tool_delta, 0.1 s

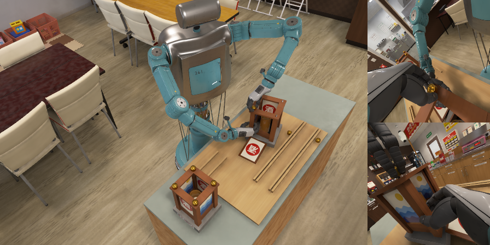R 269 1169 1056, 45 34 83, 88 1 -48, 18, tips 15 29 124, 21 62 125, 4 63 126. L 274 1045 1064, 0 100 0, 83 0 56, 19, tips 15 -30 125, 23 -65 125, 6 -64 125. Base. Camera 2101, -7 73 68, 100 10 0

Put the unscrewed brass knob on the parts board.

R501500500500500500485t503520494i500487495m500493498 L500500500500500500485t501489497i499506498m500504498 B500500500
